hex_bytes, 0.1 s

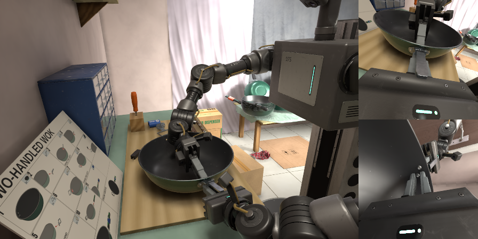R 51 398 537, 34 32 -88, 2 -94 -33, 12. L 64 409 503, -35 24 90, 93 0 36, 7. Base. Camera 475, -2 36 93, 100 5 0

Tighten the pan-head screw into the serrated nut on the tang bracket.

8008068048097FD7F4E34800800800800800800FF0800800800
